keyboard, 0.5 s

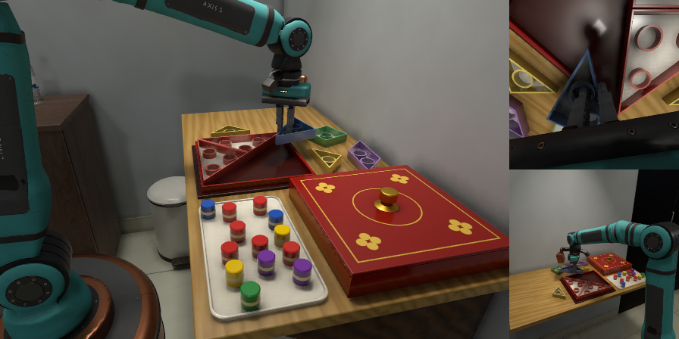R 77 297 786, 0 100 0, -94 0 33, 13. Camera 366, 0 46 89, 100 0 0

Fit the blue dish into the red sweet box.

> a21 f2 s100 e10 x5
